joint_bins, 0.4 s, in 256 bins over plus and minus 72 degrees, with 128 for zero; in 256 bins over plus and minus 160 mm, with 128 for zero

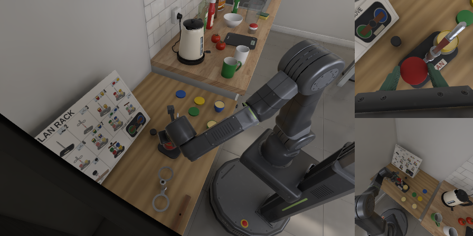R joints -68 34 86 -32 64 106, 400 408 102, 44 -18 -88, -37 -93 0, 59. Torso joints 370. Camera 76 671 757, 45 -42 -78, -67 -74 2

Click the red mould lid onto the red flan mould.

128 130 131 127 124 131 113 128
